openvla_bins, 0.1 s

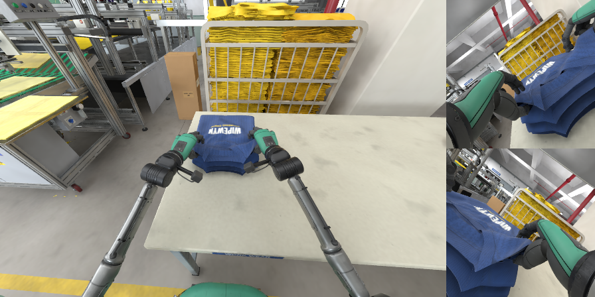R 122 -24 611, -13 10 99, -15 -99 8, 34, tips 15 22 124, 24 71 126, 6 71 125, -10 40 66, -21 39 60. L -96 -4 589, 21 12 97, -22 97 -7, 34, tips 15 -22 124, 24 -71 125, 6 -71 125, -10 -40 66, -21 -39 60. Base. Head 3 36. Camera 1295, -1 -73 -68

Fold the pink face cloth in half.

130 129 127 128 127 127 91 128 128 128 128 128 128 128 128 128 128 128 128 128 128 128 126 128 127 128 128 129 92 128 128 128 128 128 128 128 128 128 128 128 128 128 128 128 128 128 128 128 128
